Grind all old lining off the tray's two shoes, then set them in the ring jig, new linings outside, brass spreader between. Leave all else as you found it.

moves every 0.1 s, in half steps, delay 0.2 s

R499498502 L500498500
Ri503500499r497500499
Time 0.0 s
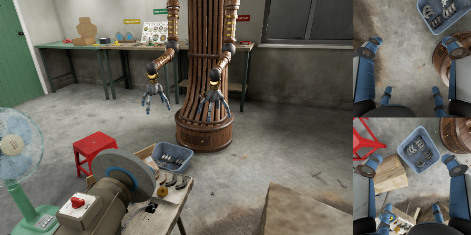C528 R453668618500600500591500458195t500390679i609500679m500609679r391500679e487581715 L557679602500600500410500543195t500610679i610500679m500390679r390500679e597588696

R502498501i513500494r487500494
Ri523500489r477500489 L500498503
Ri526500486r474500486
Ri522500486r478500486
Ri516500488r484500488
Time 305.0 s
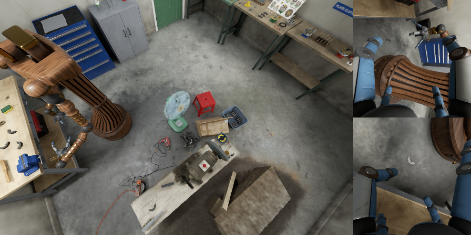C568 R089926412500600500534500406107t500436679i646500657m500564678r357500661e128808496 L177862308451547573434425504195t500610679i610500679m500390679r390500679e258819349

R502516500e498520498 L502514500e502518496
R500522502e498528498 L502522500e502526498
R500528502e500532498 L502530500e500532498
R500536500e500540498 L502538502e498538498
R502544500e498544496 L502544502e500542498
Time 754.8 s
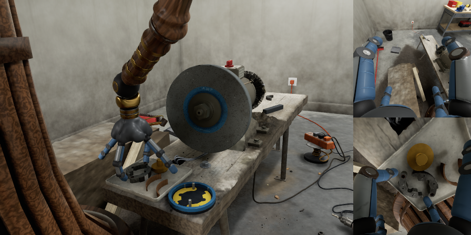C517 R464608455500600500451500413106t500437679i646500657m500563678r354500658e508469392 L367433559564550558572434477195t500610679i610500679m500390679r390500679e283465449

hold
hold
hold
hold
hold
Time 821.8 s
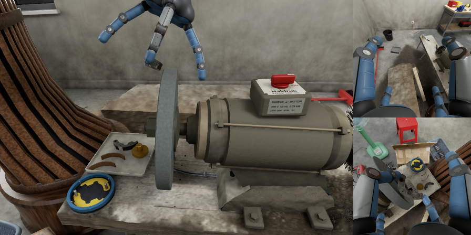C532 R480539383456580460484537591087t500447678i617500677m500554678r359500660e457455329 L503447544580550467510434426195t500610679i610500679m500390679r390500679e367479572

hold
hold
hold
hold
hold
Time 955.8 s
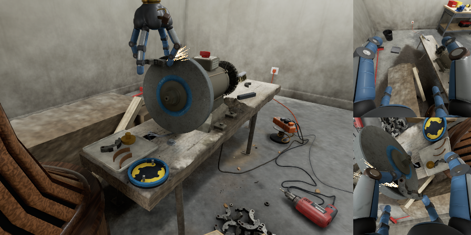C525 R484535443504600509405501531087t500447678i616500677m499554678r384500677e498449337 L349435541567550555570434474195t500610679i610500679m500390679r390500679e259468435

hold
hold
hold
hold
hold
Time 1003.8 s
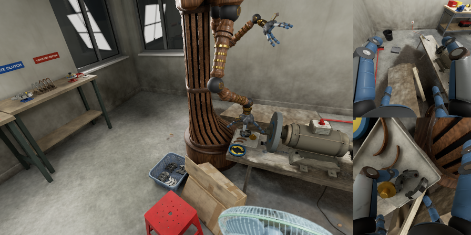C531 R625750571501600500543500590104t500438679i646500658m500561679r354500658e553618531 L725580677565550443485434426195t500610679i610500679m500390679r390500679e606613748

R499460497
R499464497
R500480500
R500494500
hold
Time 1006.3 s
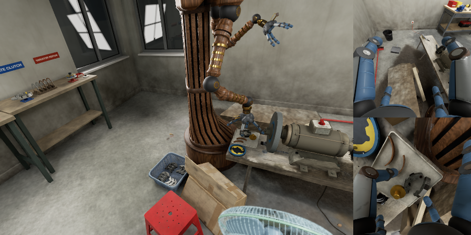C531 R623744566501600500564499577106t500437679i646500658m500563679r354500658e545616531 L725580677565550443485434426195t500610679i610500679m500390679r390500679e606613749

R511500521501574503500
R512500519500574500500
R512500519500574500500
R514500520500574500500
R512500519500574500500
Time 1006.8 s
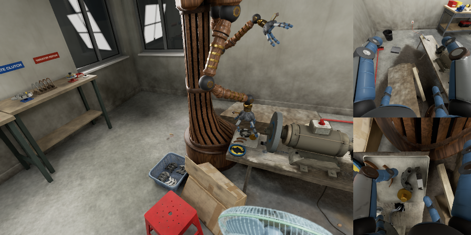C531 R626743571500600500599500516106t500437679i646500658m500563679r354500658e541620549 L725580677565550443485434426195t500610679i610500679m500390679r390500679e606612748

R512500519500574500500e495506544
R510500518499568502500
R507500511499542502500
hold
hold
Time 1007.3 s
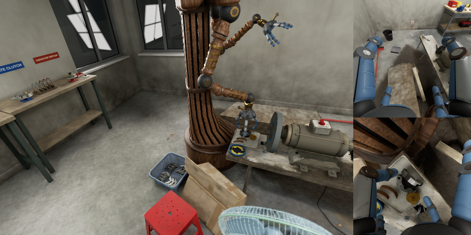C531 R629742575500600500590500456106t500437679i646500658m500563679r354500658e541622561 L725580677565550443485434426195t500610679i610500679m500390679r390500679e606613749

hold
R501502503500466500500t500505500m500494500
R501500503500434500500t500511500m500488500
R502500501500422500500t500512500m500487500
R500500500502420501500t500512500m500487500
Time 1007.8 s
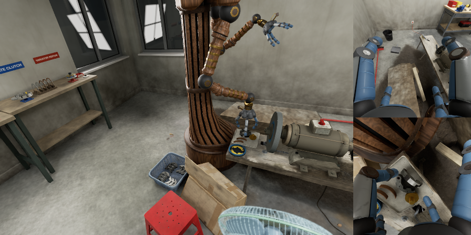C531 R629742575500600500598500479097t500442679i646500658m500558679r354500658e541621557 L725580677565550443485434426195t500610679i610500679m500390679r390500679e606613749

R499500502502422501500t500512500m500487500
R501502503500422500500t500512500m500487500
R501502503500422500500t500512500m500487499e516492442
R500500500500422500500t500512500m500487499
R500500500500422500500t500503499m500494498
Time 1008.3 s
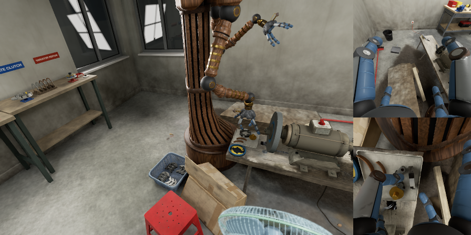C531 R629742575500600501586500552058t500461679i646500658m500539679r354500658e546620544 L725580677565550443485434426195t500610679i610500679m500390679r390500679e606613749

R501500503500424500500t500511495i495500504m500483493r505500504
R501504503500432500500t500504500i501500500m500497500r499500500
R500510500500442500500t500508497i498500502m500490496r502500502
R499522502500466500500t500514494i494500505m500482491r506500505
R502534501t500497501i501500499m500504502r499500499
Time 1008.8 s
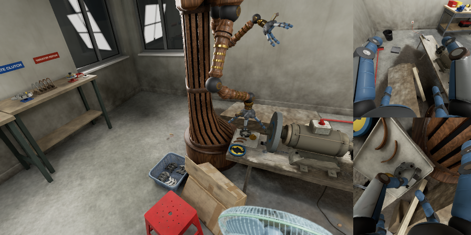C531 R628742575500600500535500594034t500472677i645500659m500526676r355500659e552619532 L725580677565550443485434426195t500610679i610500679m500390679r390500679e606613749

R503538502t500502500i499500501m500496499r501500501
R500534500t500491506i505500496m500514508r495500496
R500522500
Rm500509504
hold
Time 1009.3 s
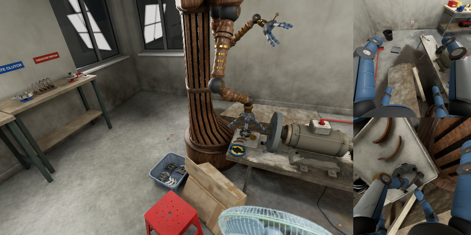C531 R628750575500600500530500595033t500472678i645500658m500526678r355500658e556621534 L725580677565550443485434426195t500610679i610500679m500390679r390500679e606613749

Rt500499500
Rt500503500m500497500
Rt500506500m500495500
hold
Rt500505500m500495500
Rt500506500m500495500
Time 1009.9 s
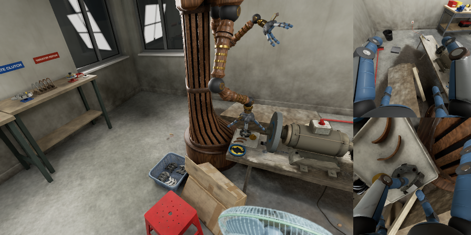C531 R628750575500600500531500595030t500476679i646500658m500526679r354500658e556620534 L725580677565550443485434426195t500610679i610500679m500390679r390500679e606613749

Rm500495500
Rt500506500m500495500
Rt500506500m500495500
Rt500506500m500494500
Rt500501500m500494500
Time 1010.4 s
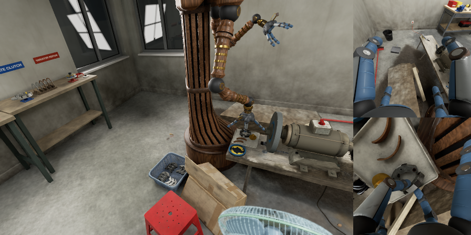C531 R628750575500600500531500595015t500484680i646500658m500519679r354500658e556620534 L725580677565550443485434426195t500610679i610500679m500390679r390500679e606613749

Rt500506497m500492496
Rt500516489i497500503m500478485r503500503
Rt500526482i493500506m500466474r507500506
Rt500528480i491500508m500463471r509500508
Rt500526482i492500507r508500507
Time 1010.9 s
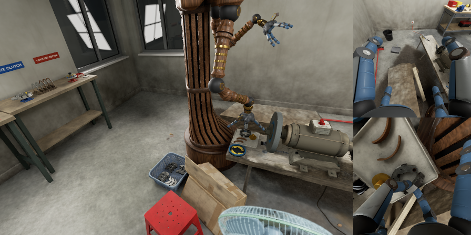C531 R628750575500600500531500595010t500486678i643500660m500517679r357500660e556621534 L725580677565550443485434426195t500610679i610500679m500390679r390500679e606613749

Ri492500506r508500506
Ri492500506r508500506
Ri494500504r506500504
Ri495500504r505500504
hold
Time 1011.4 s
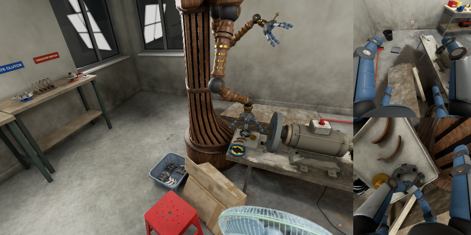C531 R628750575500600500531500595010t500487678i632500669m500516678r368500669e556621534 L725580677565550443485434426195t500610679i610500679m500390679r390500679e606613749

hold
hold
R502500504
R504498509500504500500
R505498515500510500500
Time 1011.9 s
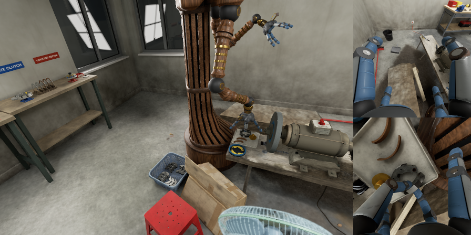C531 R629750575500600500531500595010t500487678i626500673m500516678r374500673e556621534 L725580677565550443485434426195t500610679i610500679m500390679r390500679e606613749

R505500515497520501500
R506504513497528501500
R504504509500520500500
R502502504
hold
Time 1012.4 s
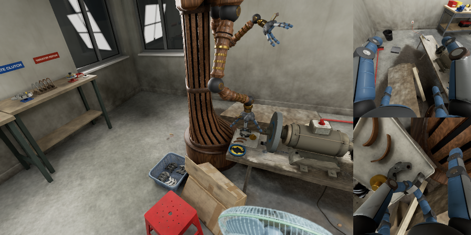C531 R630750579500600500546500589010t500487678i626500673m500516678r374500673e555622539 L725580677565550443485434426195t500610679i610500679m500390679r390500679e606613749

hold
Rt500520488m500470480
Rt500507496i501500500m500489494r499500500
Rt500499500m500501500
hold
Rt500499499m500502499
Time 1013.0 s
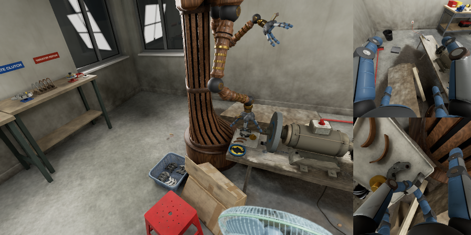C531 R630750579500600500546500589013t500485679i626500673m500518679r374500673e555622539 L725580677565550443485434426195t500610679i610500679m500390679r390500679e606613749

Rt500498499i498500501r502500501
Rt500494499i502500499m500505499r498500499
Rt500486500i511500492m500511500r489500492
Rt500483501i514500490m500516501r486500490
Rt500482501m500518501
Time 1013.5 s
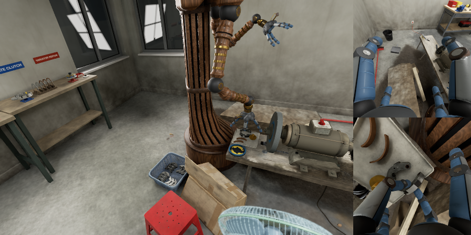C531 R630750579500600500546500589025t500478678i629500671m500523678r371500671e555622539 L725580677565550443485434426195t500610679i610500679m500390679r390500679e606613749

Ri511500491m500512501r489500491
hold
Ri506500495r494500495
hold
hold
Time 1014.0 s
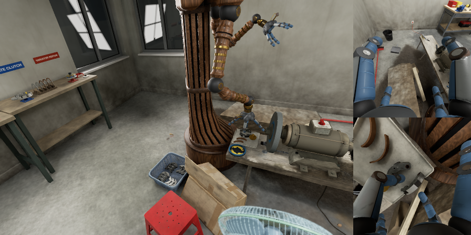C531 R630750579500600500546500589059t500460679i646500658m500539679r354500658e555622539 L725580677565550443485434426195t500610679i610500679m500390679r390500679e606613749

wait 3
R500502500
R495502492
R493502484e491490480
R491502480
R491502483
R494500487
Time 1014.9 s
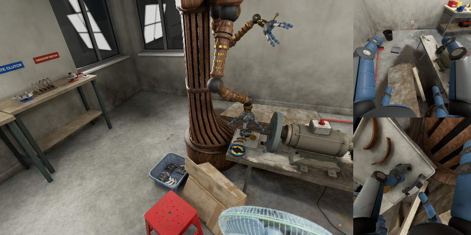C531 R628750576500600500546500589059t500460679i646500658m500540679r354500658e554621537 L725580677565550443485434426195t500610679i610500679m500390679r390500679e606613748

R496498491
R495498492
R495498492
R497498493
R497498493
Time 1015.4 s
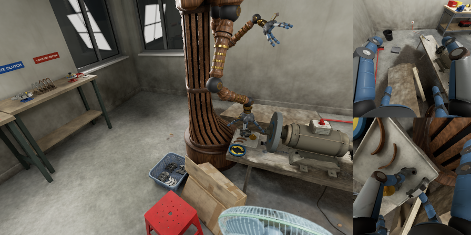C531 R627749573500600500546500589060t500460679i646500658m500540679r354500658e552619534 L725580677565550443485434426195t500610679i610500679m500390679r390500679e606613749

R497498493
R496498491
R496500491
R496500491
R496500491
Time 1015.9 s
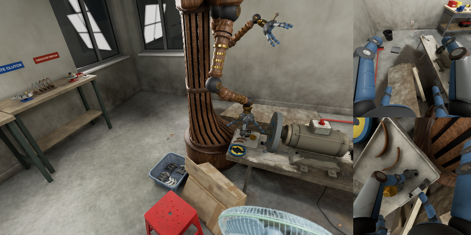C531 R625748570500600500546500589060t500460679i646500658m500540679r354500658e550618533 L725580677565550443485434426195t500610679i610500679m500390679r390500679e606613749

R496498491
R497484493
R499470495500506500500
R502472501500534500500
R506482510500562500500
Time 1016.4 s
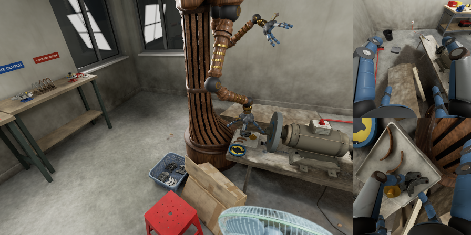C531 R624745568500600500547500588060t500460679i646500658m500540679r354500658e547617531 L725580677565550443485434426195t500610679i610500679m500390679r390500679e606613749

R510492515499574502500
R511498516499578502500
R510502515500580500500e482508554
R509500517500578500500e484506551
R510500515500578500500e485506552
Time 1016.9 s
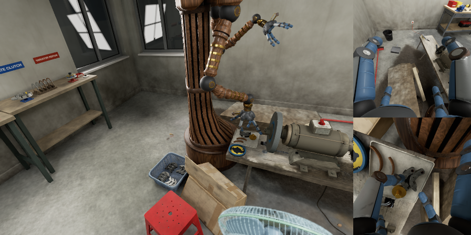C531 R626742570500600500589500545060t500460679i646500658m500540679r354500658e541619546 L725580677565550442485434426195t500610679i610500679m500390679r390500679e606613749

R510500518500578500500e487506553
R510502518500578500500e491504550
R510502515500574500500
R505502508499546502500
hold
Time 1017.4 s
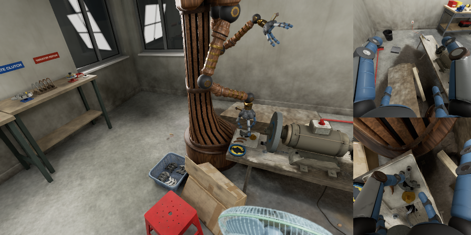C531 R628741575500600500596500472060t500460679i646500658m500540679r354500658e540621560 L725580677565550443485434426195t500610679i610500679m500390679r390500679e606612748

R501502503500500500500
hold
Rt500498500m500502500
Rt500492500m500508500
Rt500487500m500513500
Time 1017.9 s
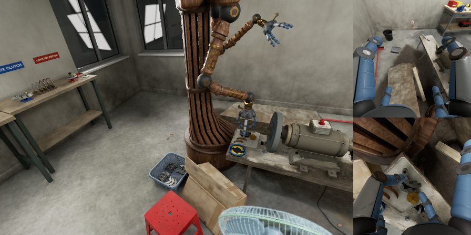C531 R628741575500600500592500460060t500460679i646500658m500540679r354500658e540621562 L725580677565550443485434426195t500610679i610500679m500390679r390500679e606612748

Rt500483500m500517500
Rt500484500m500517500
hold
hold
hold
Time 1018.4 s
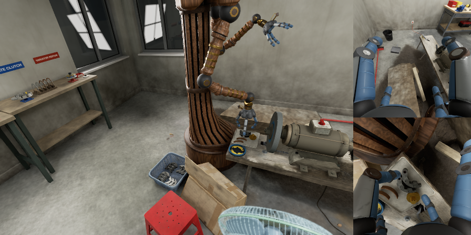C531 R628741575500600500592500460102t500439679i646500658m500560679r354500658e540621562 L725580677565550443485434426195t500610679i610500679m500390679r390500679e606613748

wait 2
R502504501
R501520503
R502536504500498500500
R502542504
R501538505
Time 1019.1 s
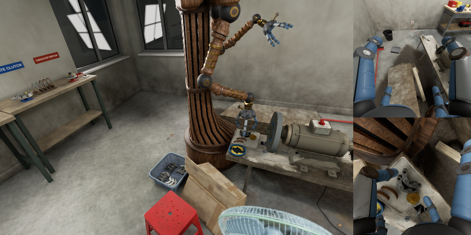C531 R628744575500600500592500460105t500437679i646500658m500563679r354500658e542622562 L725580677565550443485434426195t500610679i610500679m500390679r390500679e606612748

R500534504
R502530501
R500528500
R500524500
R502516501
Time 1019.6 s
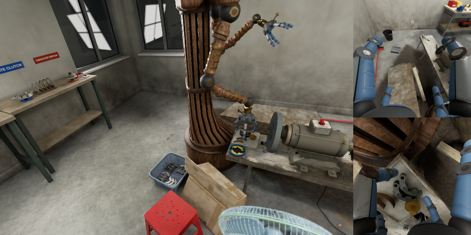C531 R629753576500600500592500461105t500437679i646500658m500563679r354500658e546624563 L725580677565550443485434426195t500610679i610500679m500390679r390500679e606612749

R502506501
hold
hold
R502504501498498499500t500503500m500497500
Rt500505500m500494500
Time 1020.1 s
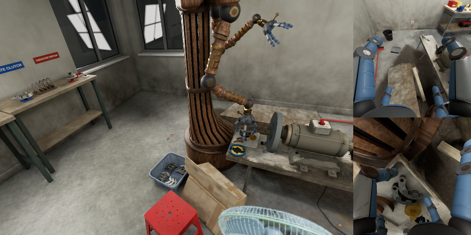C531 R628756576500600500592500461105t500437679i646500658m500563679r354500658e547624563 L725580677565550443485434426195t500610679i610500679m500390679r390500679e606613748

Rt500505500
Rt500505500m500494500
Rt500505500m500494500
Rt500505500m500494500
Rt500501499m500498499
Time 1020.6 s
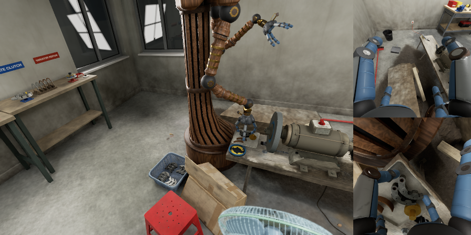C531 R629756576501600500592499462092t500444679i646500658m500556679r354500658e547624563 L725580677565550443485434426195t500610679i610500679m500390679r390500679e606613748

Rt500511497i498500502m500483495r502500502
Rt500522492i494500505m500468488r505500505
Rt500530489i491500508m500457482r509500508
Ri491500507m500459483r509500507
Ri492500506r508500506
Ri492500506r508500506
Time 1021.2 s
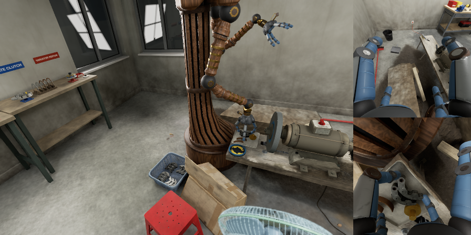C531 R629756576500600500592499462087t500447678i638500664m500554678r362500664e547624563 L725580677565550443485434426195t500610679i610500679m500390679r390500679e606613748

Ri492500505m499459483r508500505
Ri492500505r508500505
hold
R502498501i494500504m500459483r507500504
R502482501i494500503
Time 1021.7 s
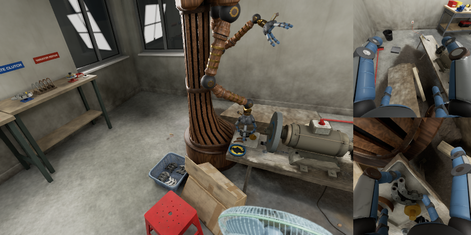C531 R629756576500600500592499462087t500447678i627500672m500554678r373500672e547624563 L725580677565550443485434426195t500610679i610500679m500390679r390500679e606613748

R500464500
R499456502i498500501r504500502
R499458502i497500501
R502474501
Rr502500501
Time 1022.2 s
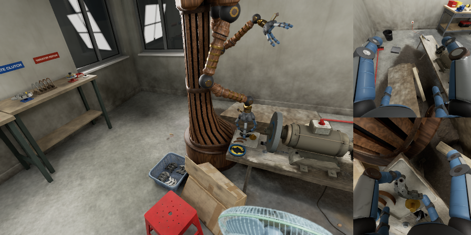C531 R628747576501600500592499462087t500447678i621500675m500554678r380500675e542622562 L725580677565550442485434426195t500610679i610500679m500390679r390500679e606613748

Ri497500501m501459483r502500501
hold
Ri493500502
Ri492500503m499459483
Ri483500506
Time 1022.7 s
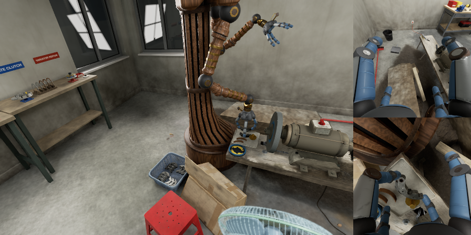C531 R629746576501600500592499462087t500447678i615500677m501554678r382500676e541622562 L725580677565550443485434426195t500610679i610500679m500390679r390500679e606612748

Ri483500505
Ri483500505
Ri483500504
Ri483500503
Ri483500502
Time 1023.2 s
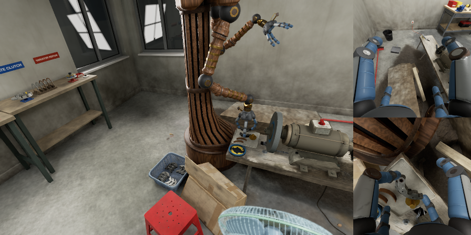C531 R628746576501600500592499462087t500447678i593500684m500554678r382500676e541622562 L725580677565550443485434426195t500610679i610500679m500390679r390500679e606613748

Ri483500501
Ri485500501
hold
hold
Ri489500499
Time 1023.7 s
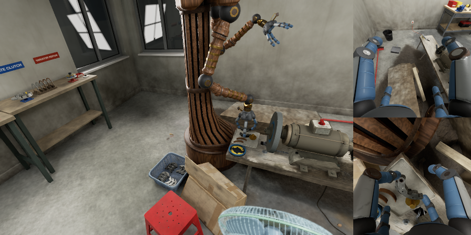C531 R629746576501600500592499462087t500447678i569500686m500554678r382500676e541622562 L725580677565550443485434426195t500610679i610500679m500390679r390500679e606613748

Ri486500500
Ri489500501
Ri491500501
Ri490500500
Ri488500499
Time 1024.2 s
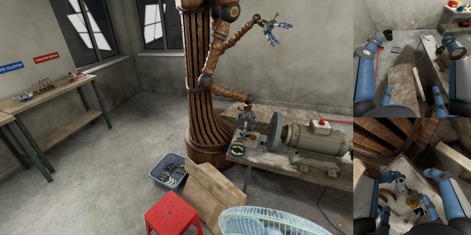C531 R628746576501600500592499462087t500447678i555500687m500554678r382500676e541622562 L725580677565550443485434426195t500610679i610500679m500390679r390500679e606613748

Ri488500499
Ri488500499
hold
hold
Ri484500495
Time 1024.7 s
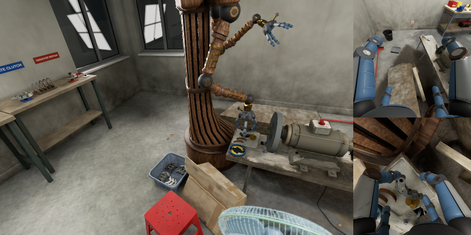C531 R628746576501600500592499462087t500447678i539500686m500554678r382500676e541622562 L725580677565550443485434426195t500610679i610500679m500390679r390500679e606613748

Ri487500497
Ri488500497
Ri490500498
Ri489500497
Ri489500496
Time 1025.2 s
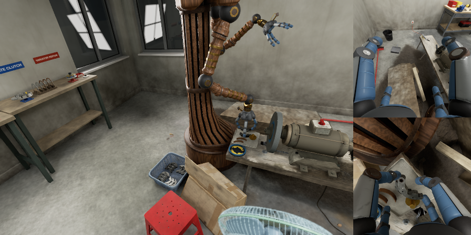C531 R628746576501600500592499462087t500447678i523500682m500554678r382500676e541622562 L725580677565550443485434426195t500610679i610500679m500390679r390500679e606613748

Ri488500496
hold
hold
Ri495500497
hold
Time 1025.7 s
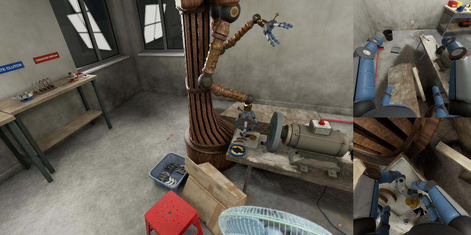C531 R628746576501600500592499462087t500447678i509500678m500554678r382500676e541622562 L725580677565550443485434426195t500610679i610500679m500390679r390500679e606613748

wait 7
Ri495500497
hold
hold
hold
hold
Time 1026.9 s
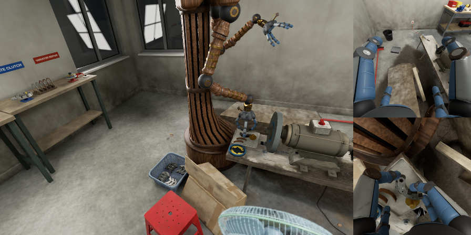C531 R628746576501600500592499462087t500447678i501500673m500554678r382500676e541622562 L725580677565550443485434426195t500610679i610500679m500390679r390500679e606613748

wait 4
R497448486500482500500
R490394471500462500500e445470451
R488374462499454502500
R488376462499454502500
R490376459501452503500
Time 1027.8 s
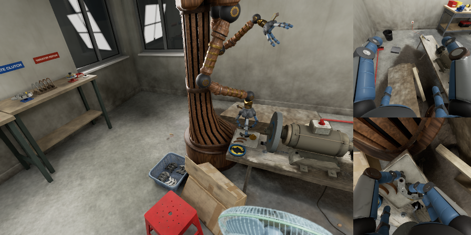C531 R627731571501600500598499479087t500447678i501500673m500554678r382500676e533617555 L725580677565550442485434426195t500610679i610500679m500390679r390500679e606613748

R491378457501448503500
R494380452501444503500e476464423
R497382447500440504500e485462416
R500382444501438505500e495462415
R503382444502438504500e499460416
